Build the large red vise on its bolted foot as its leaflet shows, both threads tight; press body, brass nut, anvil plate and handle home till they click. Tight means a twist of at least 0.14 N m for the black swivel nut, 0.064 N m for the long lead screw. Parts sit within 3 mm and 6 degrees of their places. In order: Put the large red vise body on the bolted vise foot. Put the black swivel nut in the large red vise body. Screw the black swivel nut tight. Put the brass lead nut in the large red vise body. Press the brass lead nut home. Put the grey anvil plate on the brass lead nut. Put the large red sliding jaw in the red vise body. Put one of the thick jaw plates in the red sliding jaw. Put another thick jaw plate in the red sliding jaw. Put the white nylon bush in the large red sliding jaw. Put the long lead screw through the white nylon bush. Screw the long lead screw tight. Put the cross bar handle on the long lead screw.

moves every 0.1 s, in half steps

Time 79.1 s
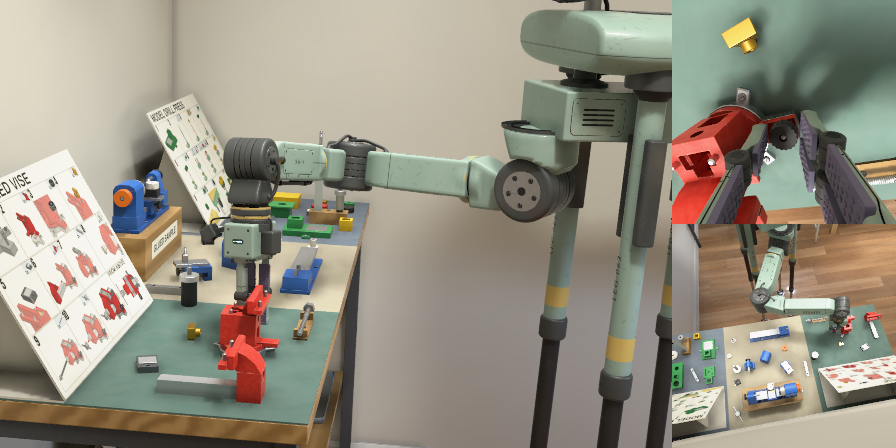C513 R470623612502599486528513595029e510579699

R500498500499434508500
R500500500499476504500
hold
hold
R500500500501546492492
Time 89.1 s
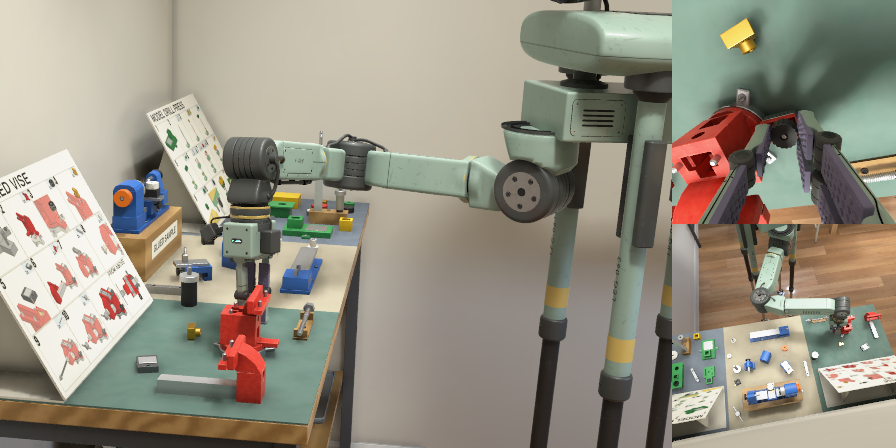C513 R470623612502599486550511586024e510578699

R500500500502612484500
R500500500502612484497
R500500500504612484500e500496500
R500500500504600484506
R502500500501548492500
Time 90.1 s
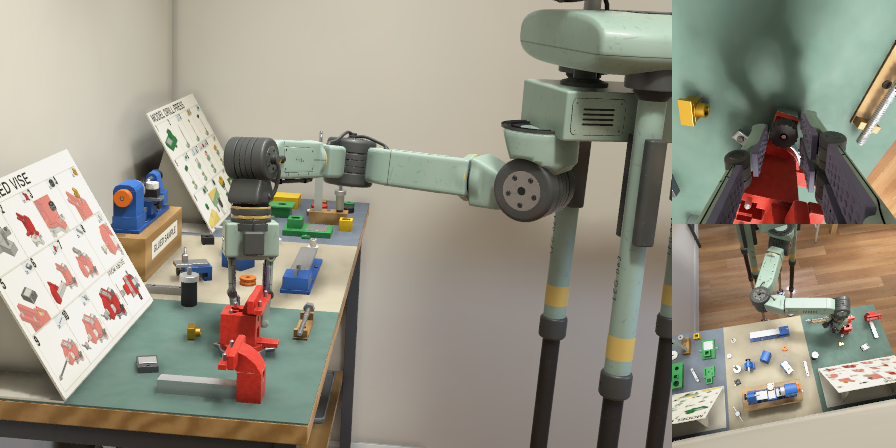C513 R470623612502599486597501523029e510576700

R500500500499432508500
R500500500498406512500
R500500500496390516500
R500500500496388516500e502514502
R500500500498390516500
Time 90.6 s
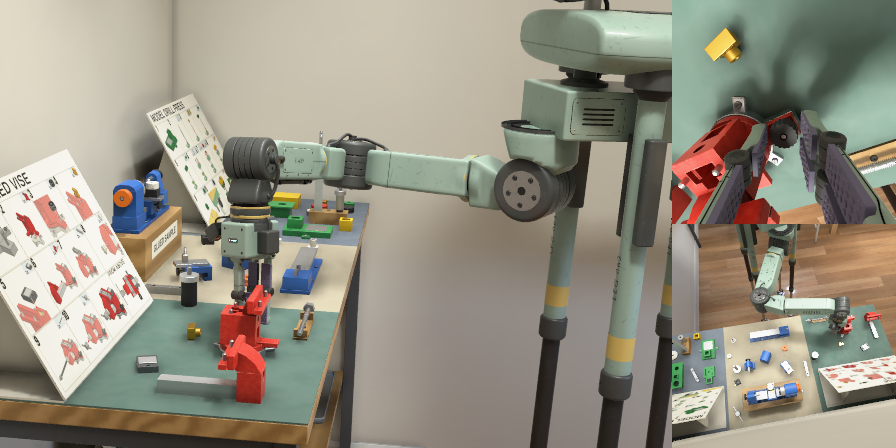C513 R470623612503599486547511587029e510578699

R500500500498404514492
R500500500499480504500
R500500500501562492500
R500500500502604484500e500498500
R500500500502614484500
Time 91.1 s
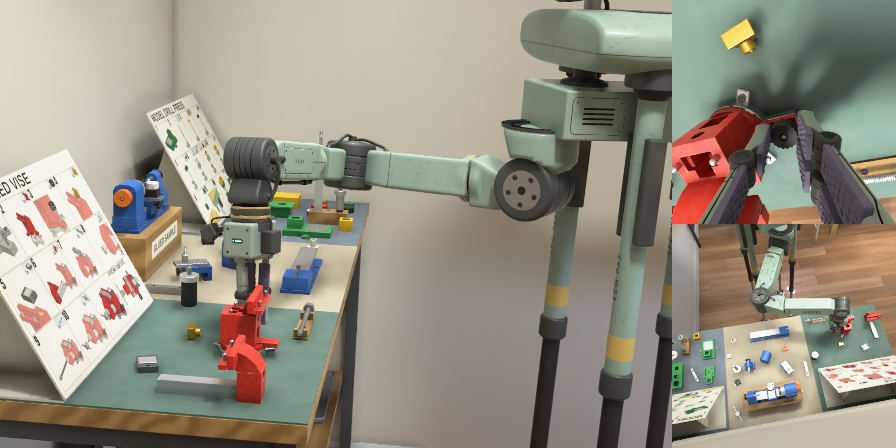C513 R470623612502599486550511586023e510578699

R500500500502614484497
R500500500502612484500
R500500500503612482500
R500500500502602484506e500496500
R500498500501550492500
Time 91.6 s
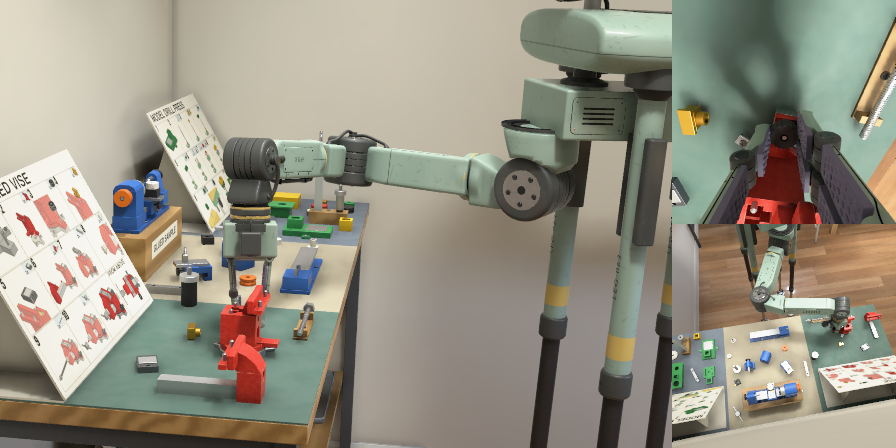C513 R470623612502599486600498502024e510576700

R500498500500494500500
R500500500499468504500
R500502500499462506500
R500500500499462506500
R500500500499458506500
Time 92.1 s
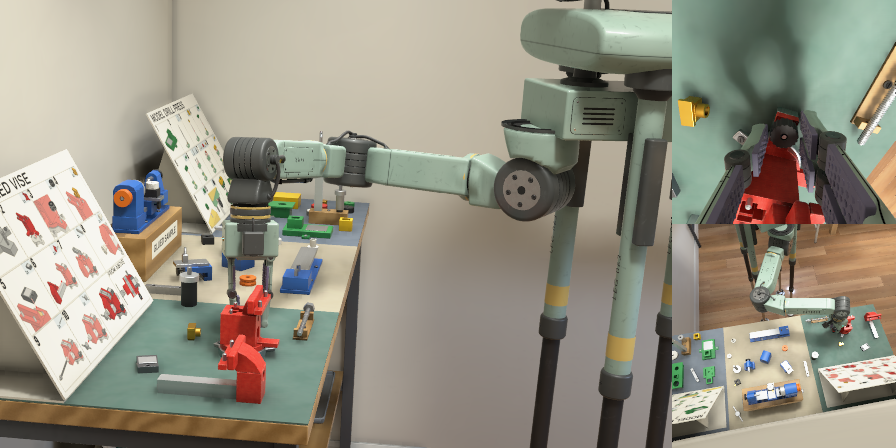C513 R470623612502599486597501523029e510576700

R500500500499432510500
R500500500498404514500e499510496
R500500500498390516500
R500500498498390516500
R500500500498388516500
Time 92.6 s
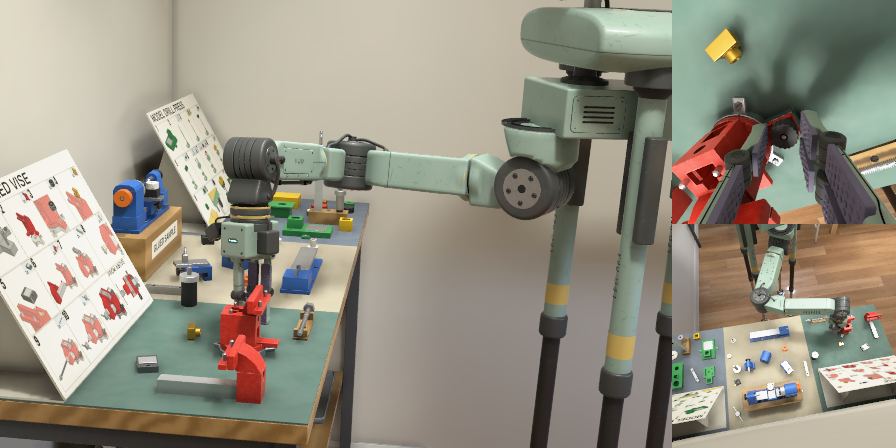C513 R470623612502599486547512587029e510578699

R500500500498404514492
R500500500500480502500e500508500
R500500500501564490500
R500500500502604486500
R500500500502610484500
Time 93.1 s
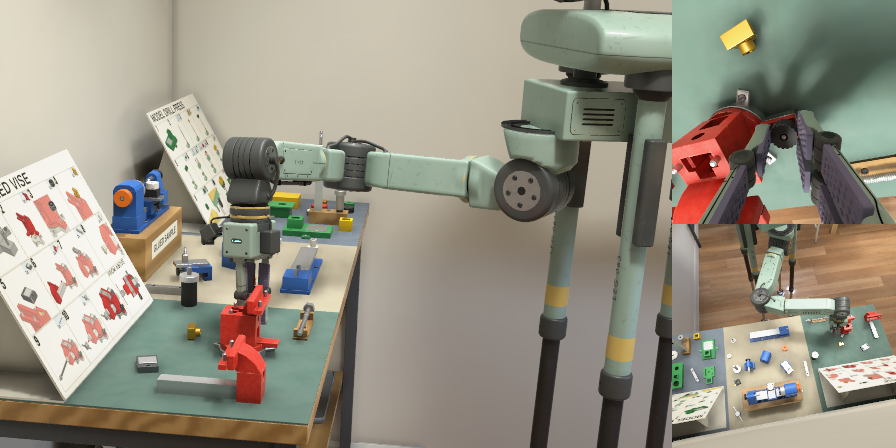C513 R470623612502599486550511586023e510578699

R500500500502612484497
R500500500502614484500e500496500
R502500500502612484500
R500500500502598484506
R500500500501520496500
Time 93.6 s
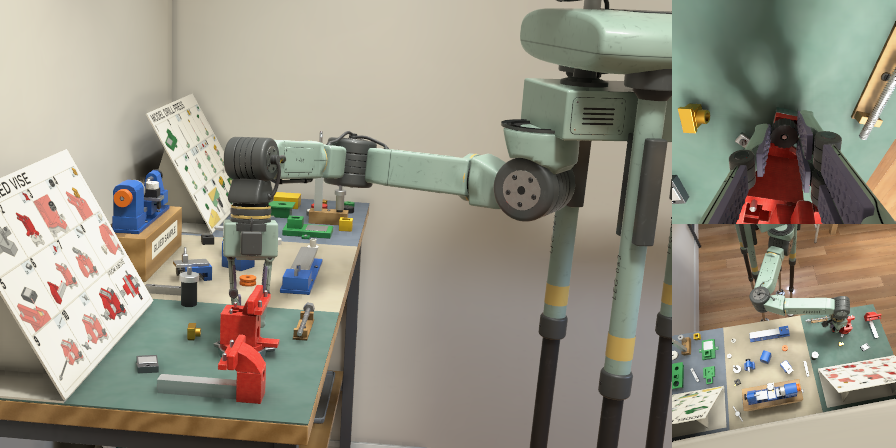C513 R470623612502599486600499504025e510576700

R500500500499438508500
R500500500498396514500
R500500500498388516500
R500500500498386516500e499512496
R500500500498388516500
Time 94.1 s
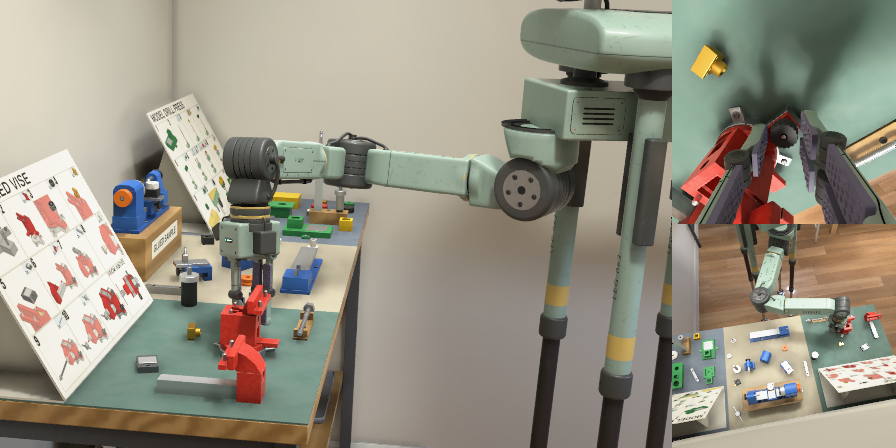C513 R470623612502599486565509575029e510578699

R500500498498386516500
R502500500498404514491
R500500500499482504500
R500500500501562492500
R500500500502604486500e500502500
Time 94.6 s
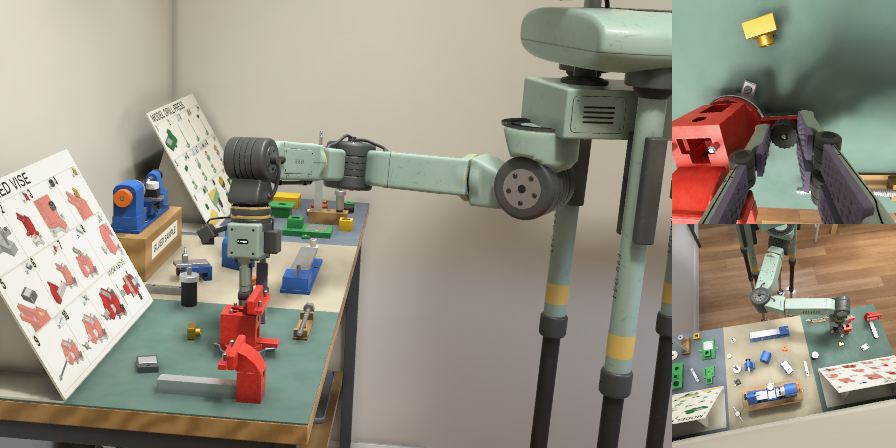C513 R470623612502599486530513594023e510578699

R500500500502614484500
R500500500502614484500
R500500500502606484500
R500500500502582488500
R500498500501552492500
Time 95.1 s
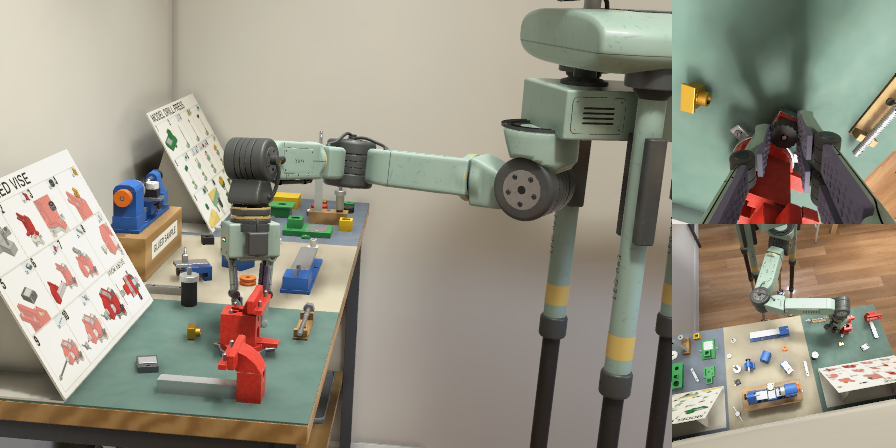C513 R470623612502599486595503530023e510577700

R500498500501540494500
R500498500501536494500
R500498500501538494500
R500498500501528494506
R500498500500474502500
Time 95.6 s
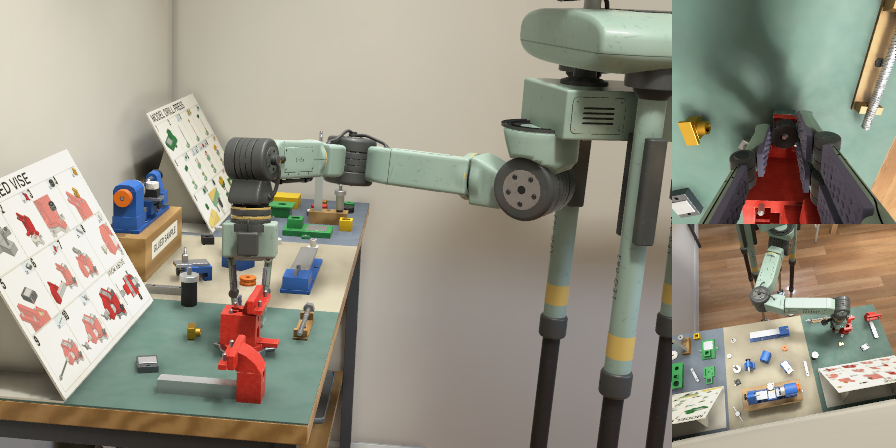C513 R470623612502599486600498496023e510576700

R500498500499424510500
R500500500499424510500e500510500
R500502500499448508500
R500502500497460506500
R500500500497462504500
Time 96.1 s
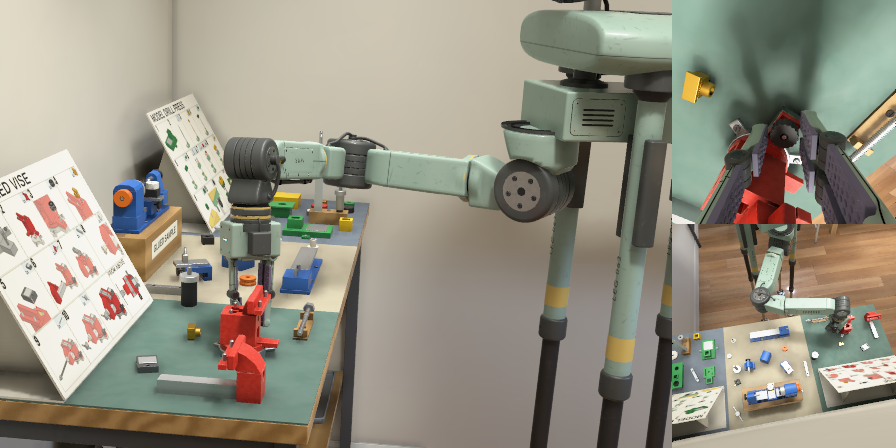C513 R470623612502599486587505549029e510577700

R500500500499464504500
R500500498499460506500
R500500500499432510500
R500500500498406514500
R500500500498392516500e500510498
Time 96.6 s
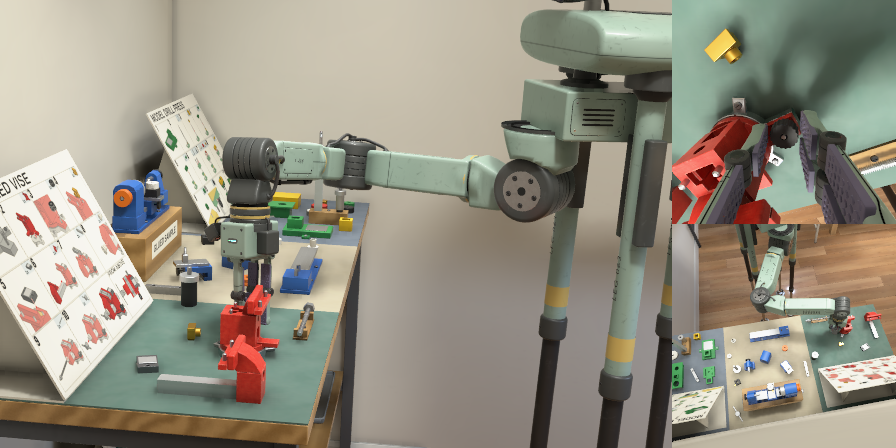C513 R470623612502599486548511587029e510578699

R500500500498394516500
R500500500499436510500
R500500500500476502500
R500500500500496500500
hold
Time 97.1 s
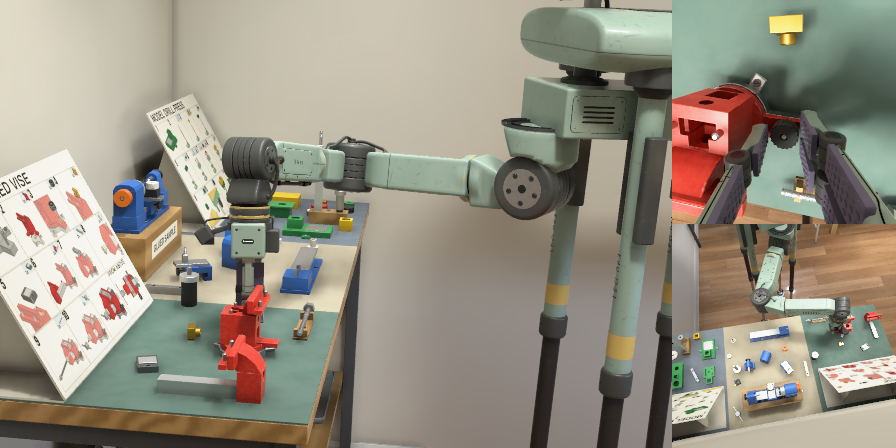C513 R470623612502599486498514599029e510579699

R502500500500508500492
R500500500501546494500
R500500500502588486500
R500500500502608484500
R500500500502612484500e500498500
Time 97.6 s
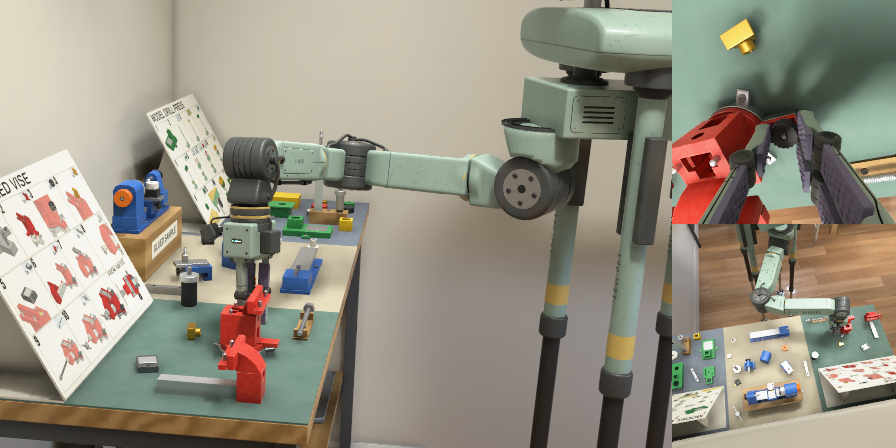C513 R470623612502599486550511586023e510578699

R500500500502614484497
R500500500502608484500
R500500500502582488500
R500498500501554492500
R500498500501540494500
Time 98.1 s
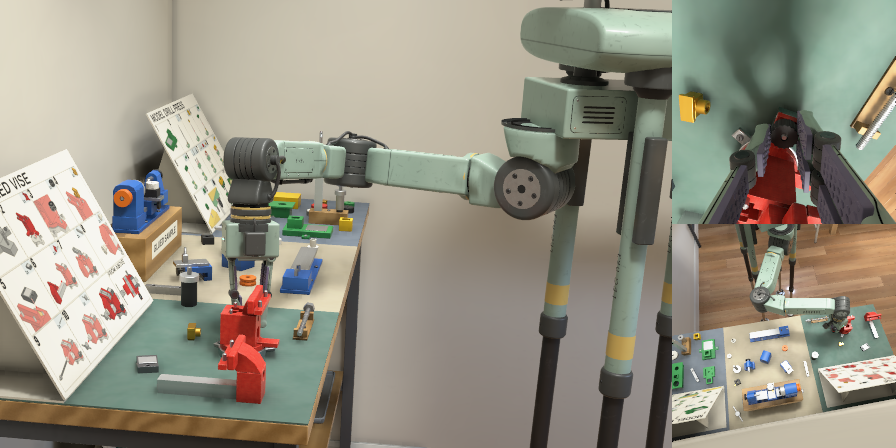C513 R470623612502599486598501521023e510577700

R500498500501536494500
R500498500501536494500
R500498500501528494506
R500498500500476502500e500508500
R500500500499420510500
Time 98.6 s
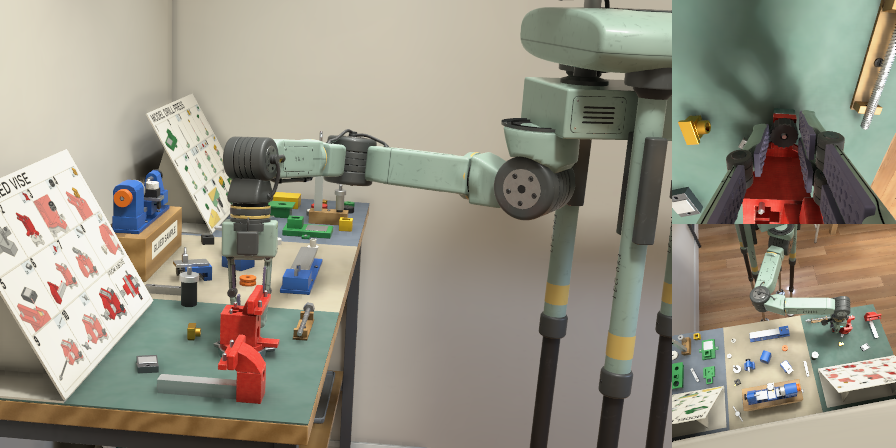C513 R470623612502599486600499505029e510576700

R500502500498392514500
R500500498498388516500
R500500498498390516500
R500500500498386516500
R500500500496388516500e502514502
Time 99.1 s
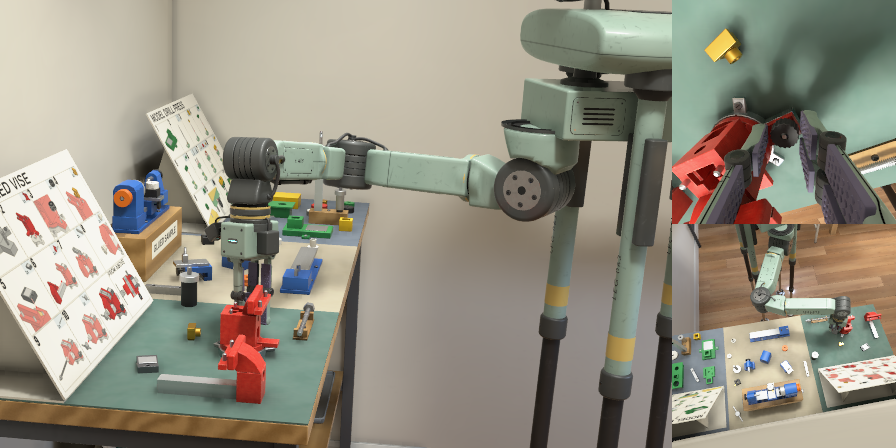C513 R470623612502599486557510582029e510578699

R500500500496402514492
R500500500500482502500
R500500500503564490500
R502500500502604486500
R502500500502612484500e500498500
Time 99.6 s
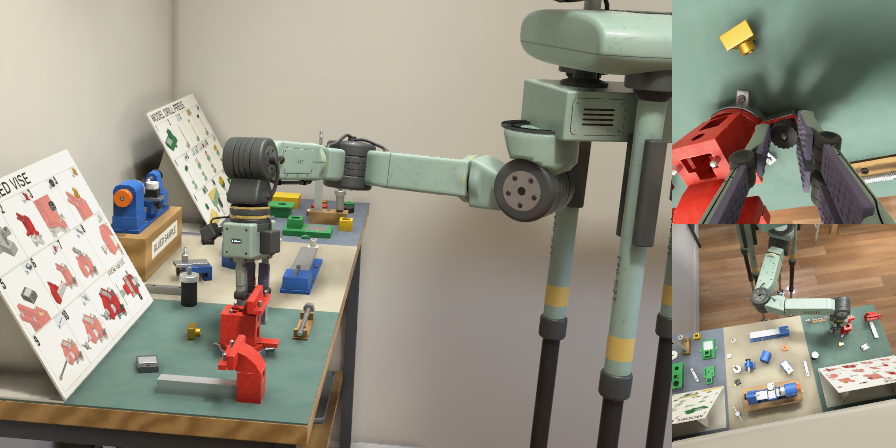C513 R470623612502599486550511586023e510578699

R502500500502612484500
R500500500502608484497
R500500500502580488500
R500500500501556490500
R502500500501540494500
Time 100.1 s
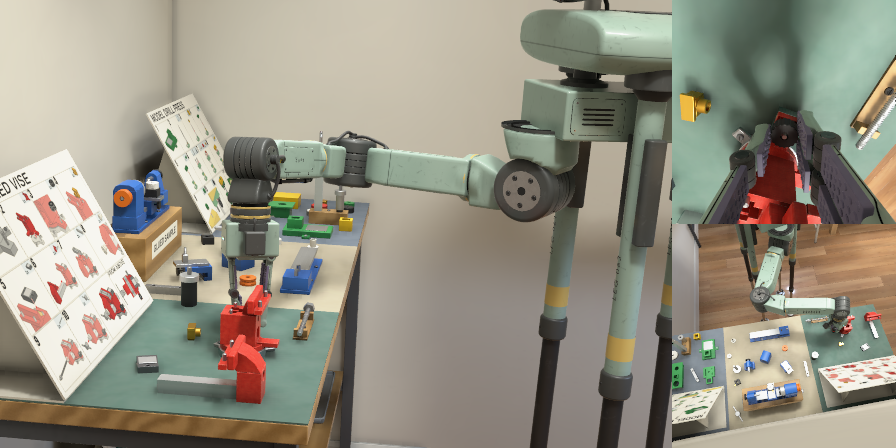C513 R470623612502599486598501521023e510576700

R502500500501536494500
R502500500501536494500
R500500500501526494506e500504500
R500500498500476502500
R500500498499420510500
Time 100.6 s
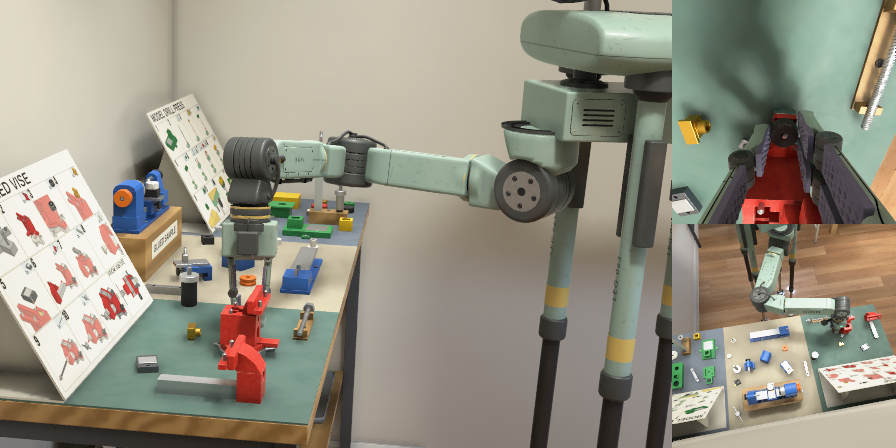C513 R470623612502599486600499506028e510577700

R500500500498394514500
R500500502498388516500
R500500500498388516500
R500500500498388516500e500514498
R500500500498390516500
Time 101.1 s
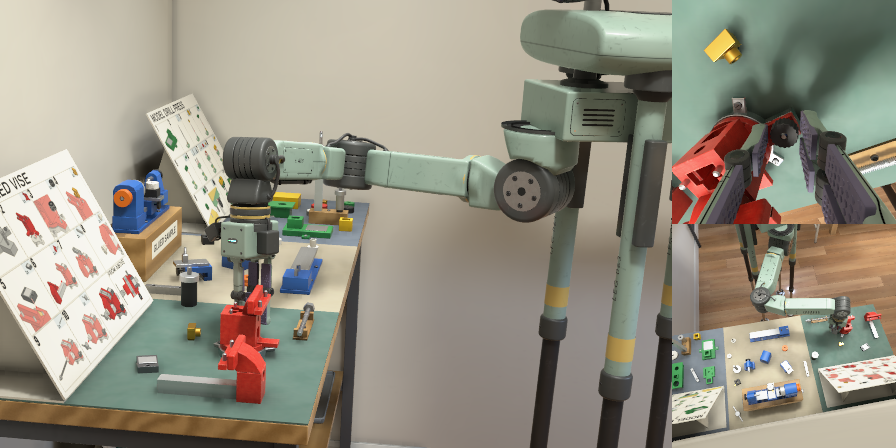C513 R470623612502599486548511587029e510578699

R500500500498402514492
R500502500500482502500
R500500500501562490500
R500500500502602486500
R500498500502614484500
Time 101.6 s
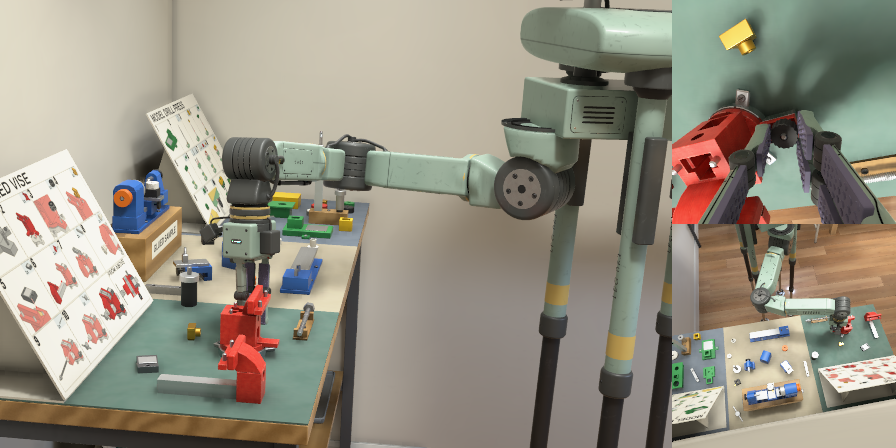C513 R470623612502599486551511586024e510578699

R500498500502612484500e500500500
R500498500502606484497
R500500500502580488500
R500500500501554492500
R500500500500492502500
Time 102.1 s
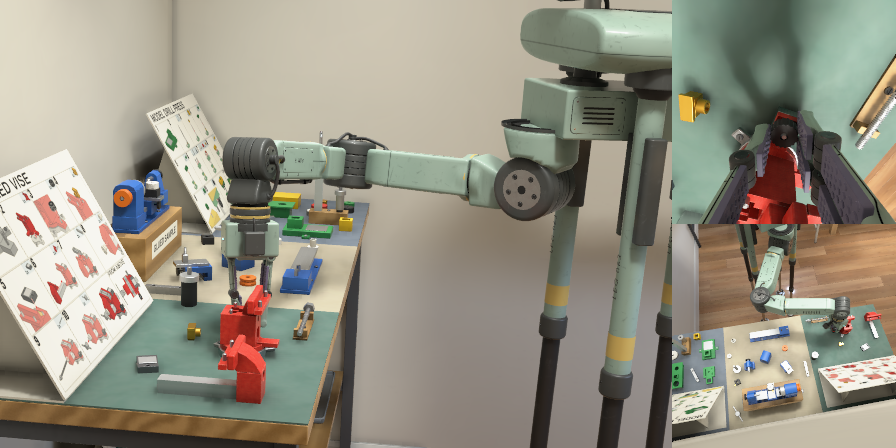C513 R470623612502599486598501522023e510577700

R500500500499474504500
hold
hold
hold
R500500500500500500506
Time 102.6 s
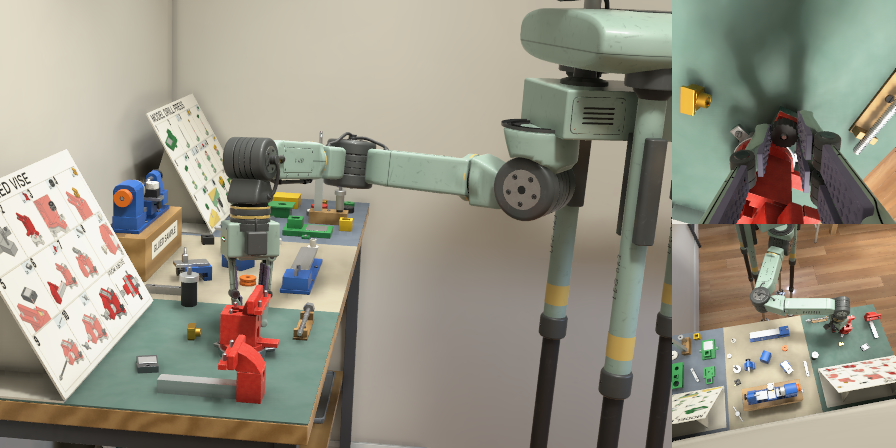C513 R470623612502599486595503532023e510577700

hold
hold
hold
R500500500500496500500
R500498500499466504500
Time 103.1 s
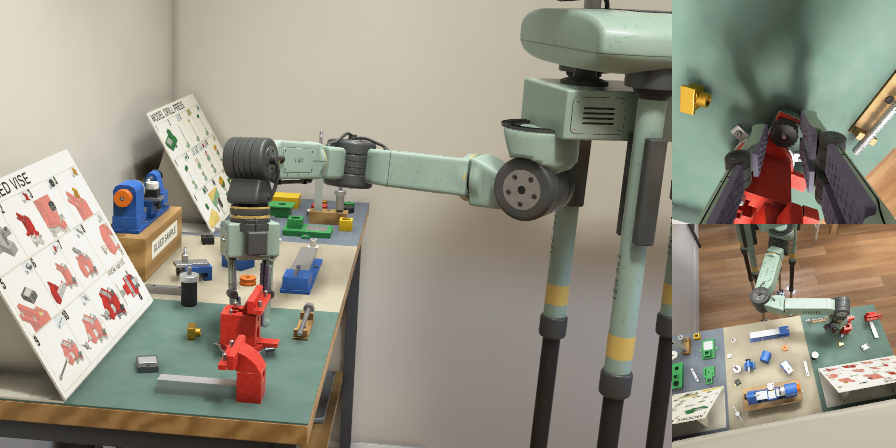C513 R470623612502599486593503536029e510577699

R500498500499430510500
R500500500498410514500
R500500500498410514500
R500500500498408512500e499510496
R500500500498410512500
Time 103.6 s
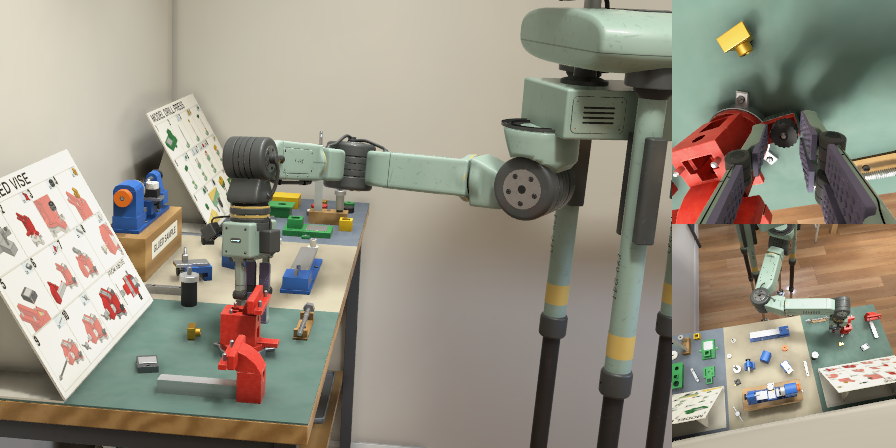C513 R470623612503599486537512592029e510578699

R500500498507442509500
R500500498514478504500
R500500498512496502500
hold
hold
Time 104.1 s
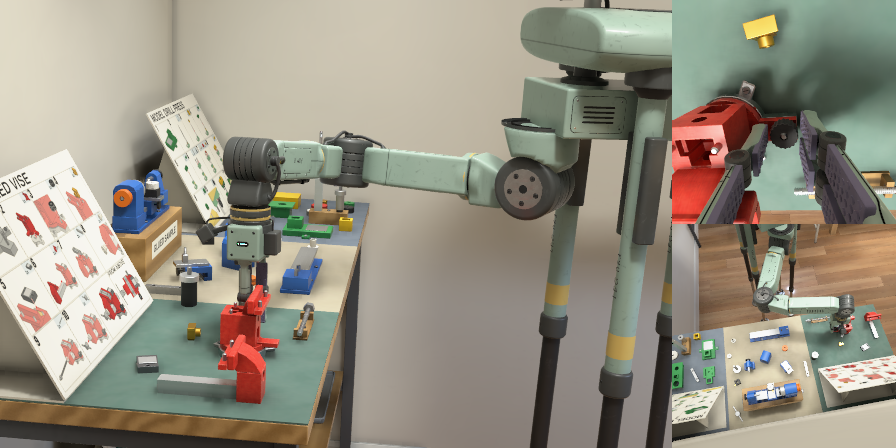C513 R470623612501600493519506598029e508576696

R500500500500500500471
hold
hold
hold
hold
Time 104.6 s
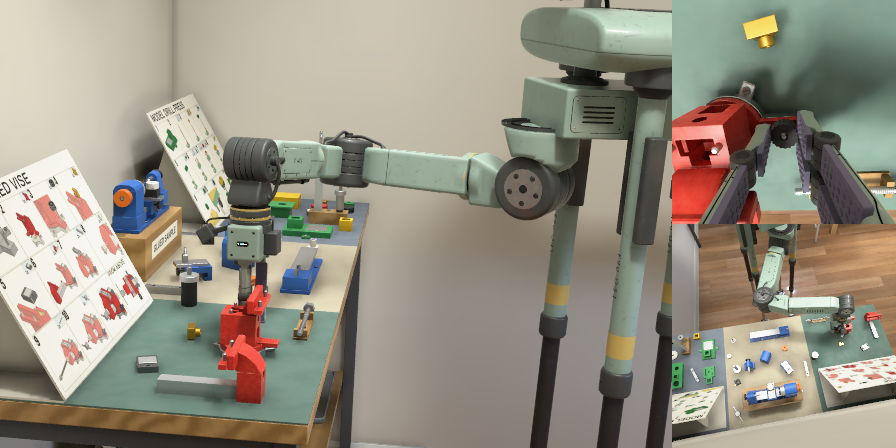C513 R470623611501600493519506598023e508576696

hold
R500500500500504500500
R500500500500526498500
R500500500501550496500
R500500500501564496500
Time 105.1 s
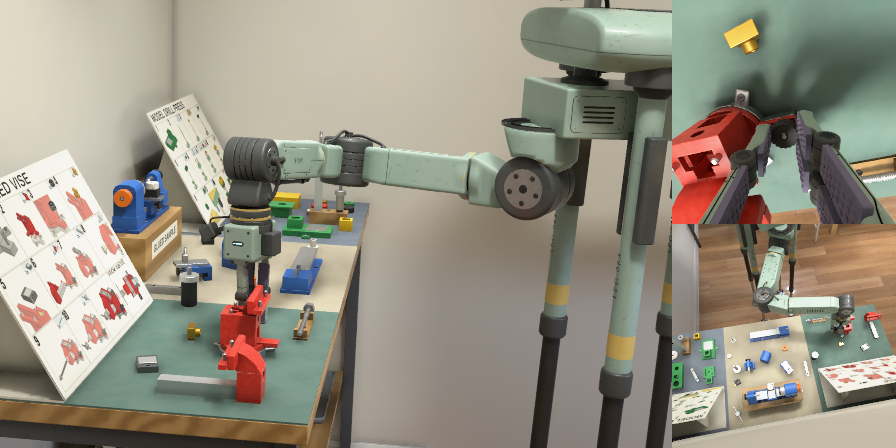C513 R470623611501600493542506590022e508576696

R500500500501568494500
R500500500501568494500
R500500500501568494500e498500498
R502500500501570494500
R502500500501568496500
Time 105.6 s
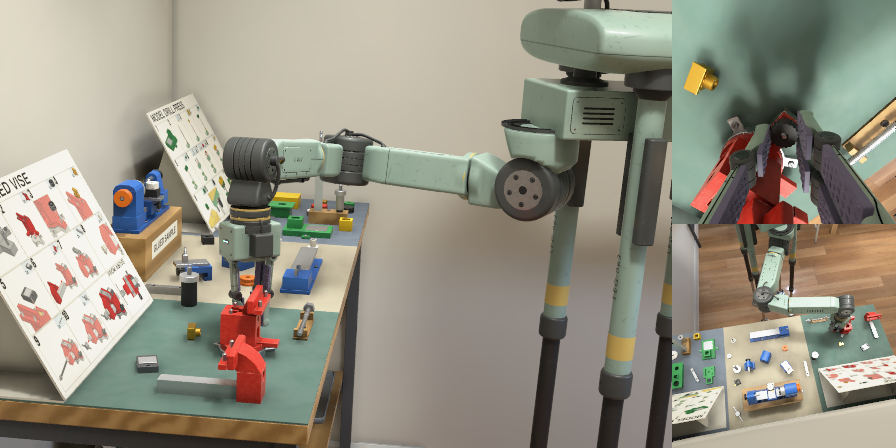C513 R470623611502600493587502549023e508575696

R500500500501546496500
hold
hold
R500500500500502500510
R500500500500502500508
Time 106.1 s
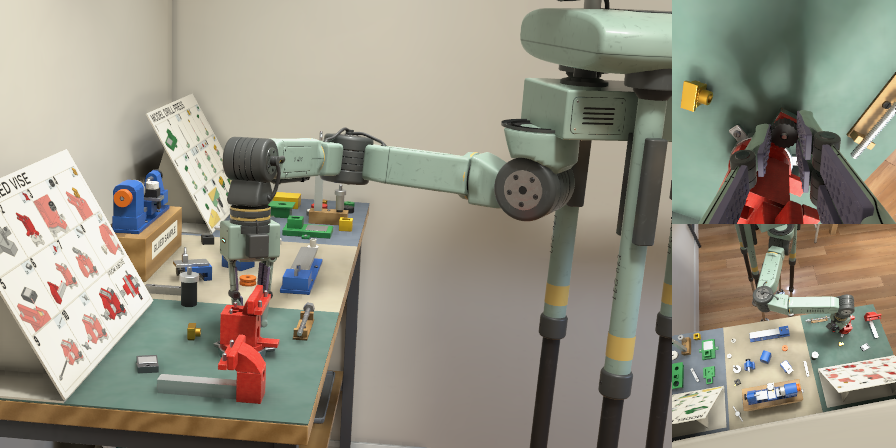C513 R470623611501600493593501538023e508574696

hold
hold
R500498500
R500478502
R499454504
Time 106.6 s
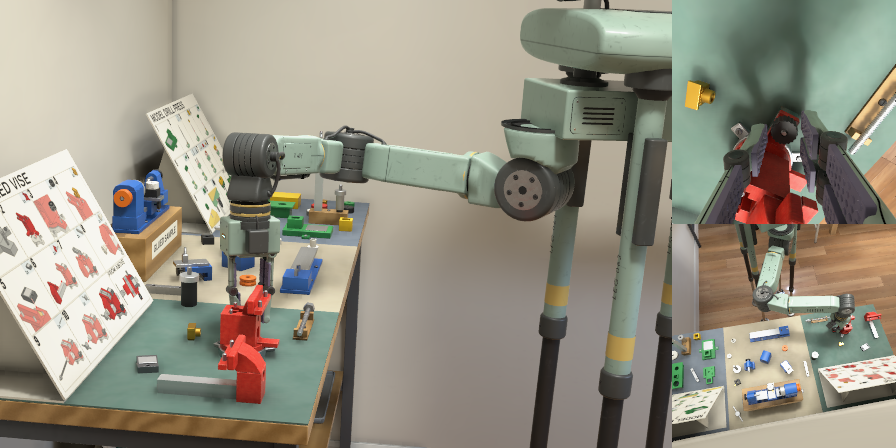C513 R470620612502600493593501537030e508574696

R497450510501488504500
R490460513503474509500
R483470516504460515500
R477476519504452517503e506494511
R474482514505448519500
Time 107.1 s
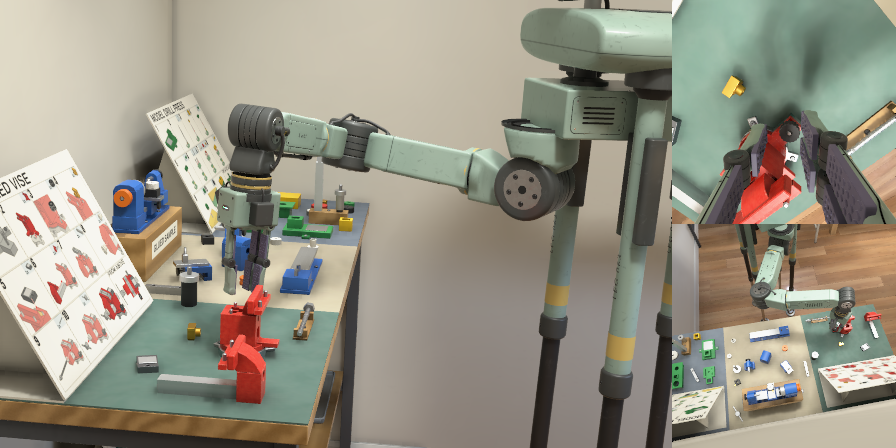C513 R467611615494600495579508560030e509568698

R471490506507446519500
R470496498511444520500
R469502491511446518500
R468506485513446518500
R466506483515446518500
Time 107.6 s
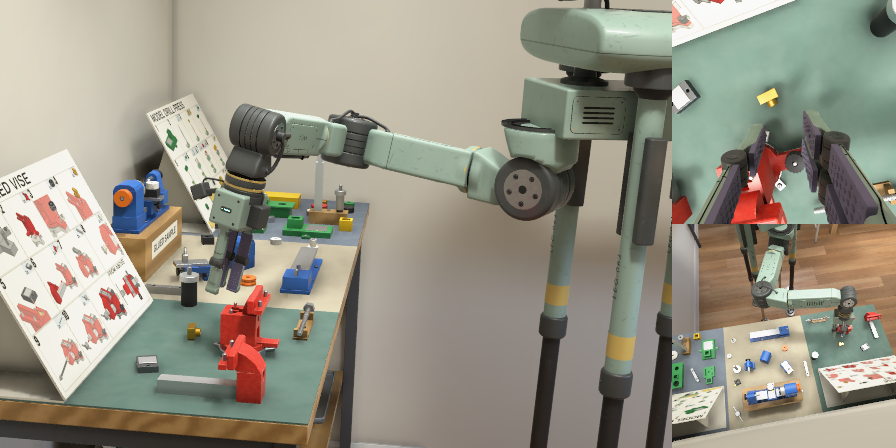C513 R458611614477597497533510594033e509566697

R466508483515446518500
R468510485516450517500
R475514492514462514500
R482518495511472510500
R490514499505486505500
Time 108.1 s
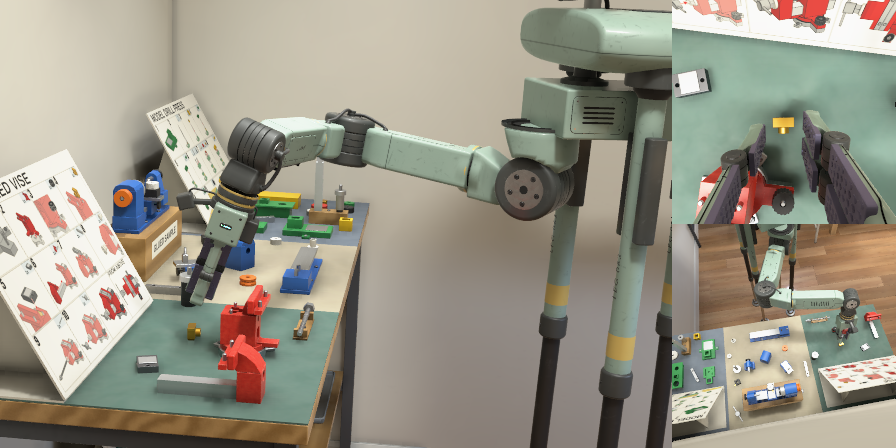C513 R451614611467594499496500600033e508565694

hold
R500500500
hold
R500502500
R492520499
R484542498500500502500
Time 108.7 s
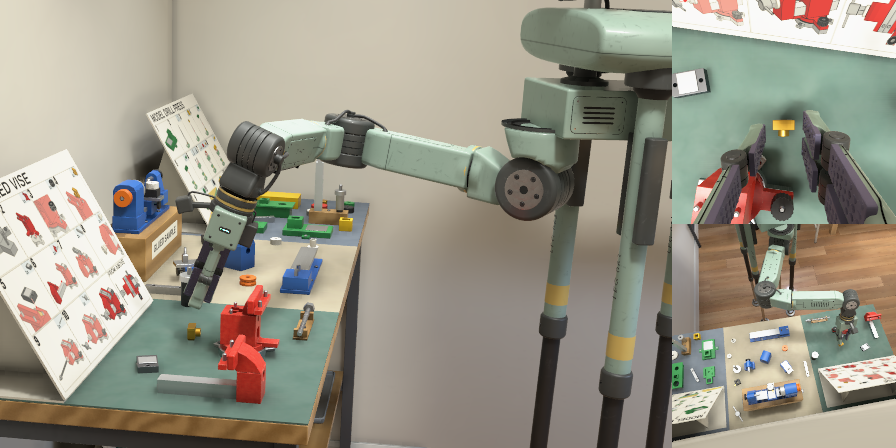C513 R450616611466594499496500600033e507566694

R482550499
R484544500
R492526501
R498508500
hold
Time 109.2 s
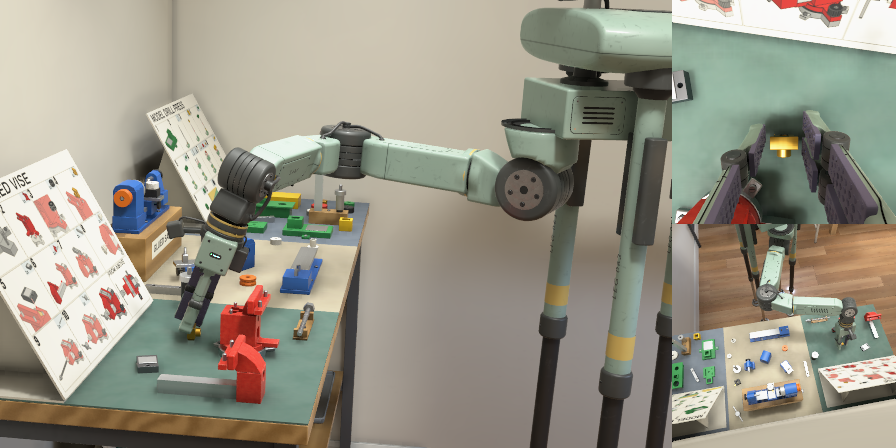C513 R447625611465594499496500600033e507571693

R500498500500500500467
hold
hold
hold
hold
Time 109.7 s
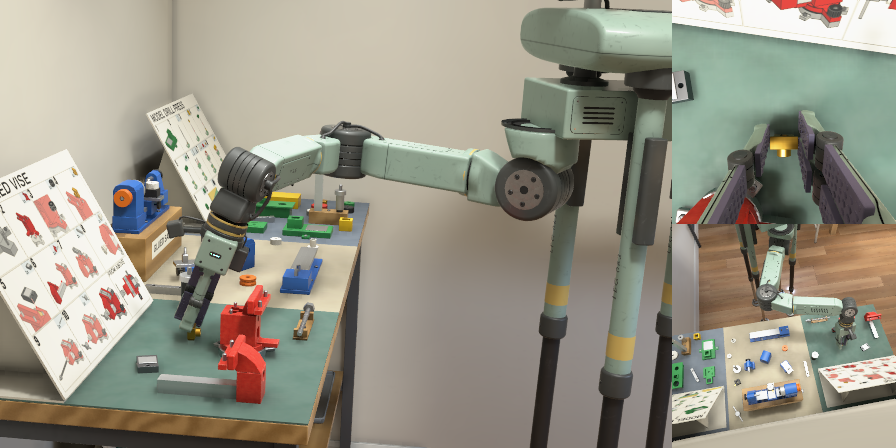C513 R447625611465594499496500600025e507570693

hold
hold
hold
hold
hold
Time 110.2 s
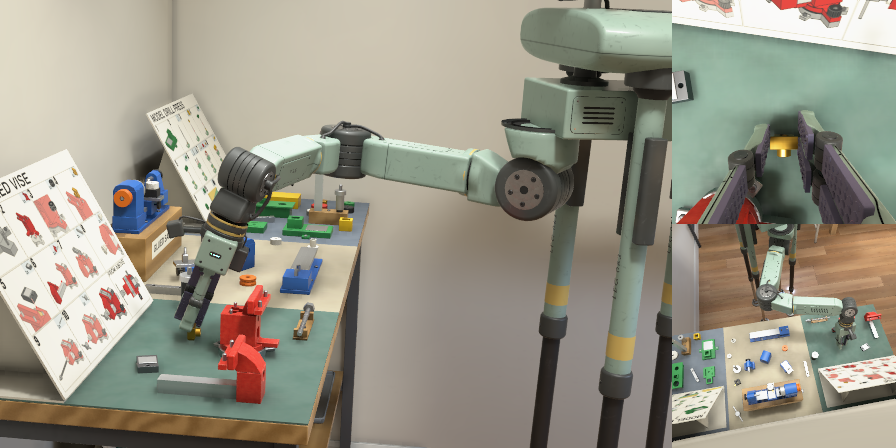C513 R447625611465594499496500600025e507570693

R503478496
R509454491500504500500
R521432481500510500500
R530426472500514500500
R537426467500516500500
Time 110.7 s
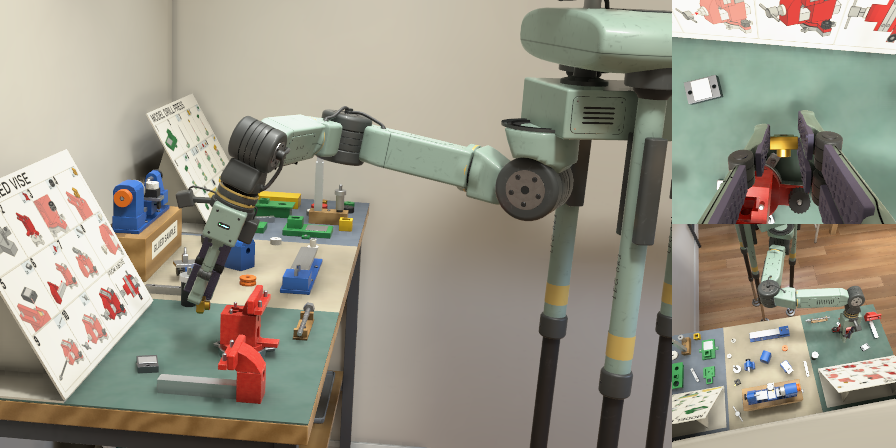C513 R452610606465594501504500600025e506563690

R544436464500516500500
R550462465500512498500e492480471
R554488466e492496474
R542510474500502500500
R522522487
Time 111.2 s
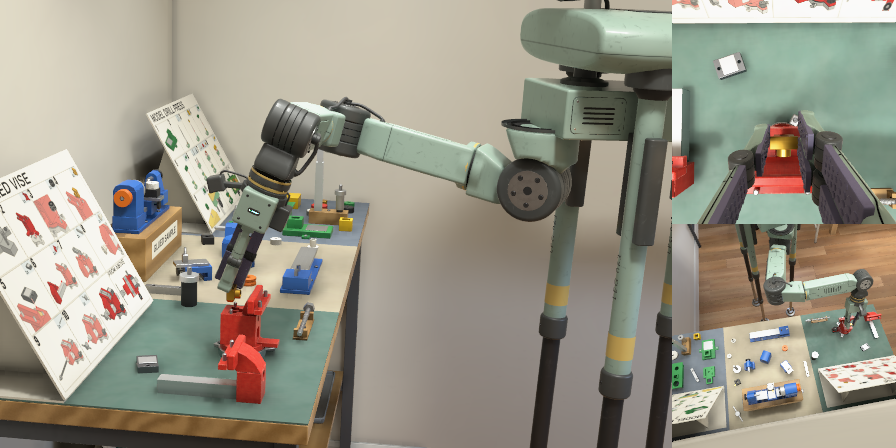C513 R464605598465594504511500599025e504558683

R509518495
hold
hold
R500500500
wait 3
R500502500
hold
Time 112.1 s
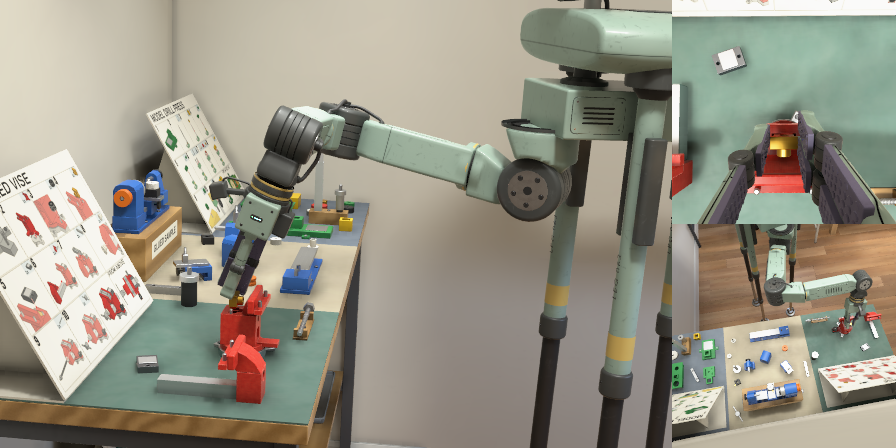C513 R465606598466594504511500599025e504560683

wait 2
R500500500
R500502500
R500506500
R500510500
R500512500
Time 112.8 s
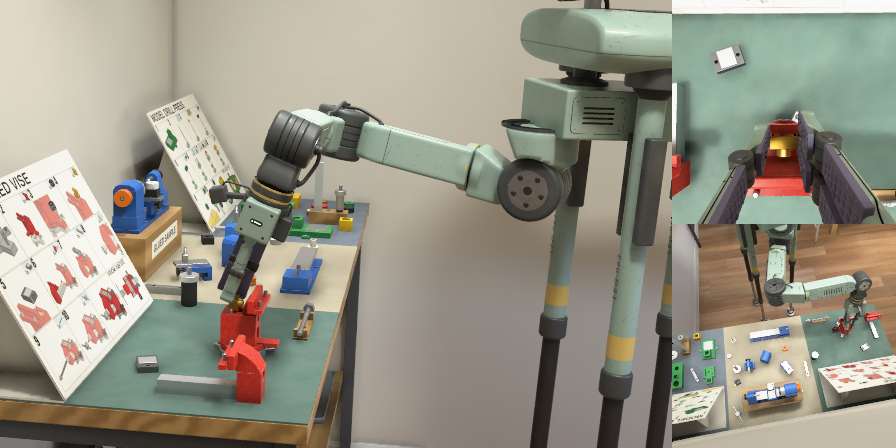C513 R465608598466594504511500599025e504560683

R500512500
R500508500
hold
R500500500
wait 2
R500500500500502500510
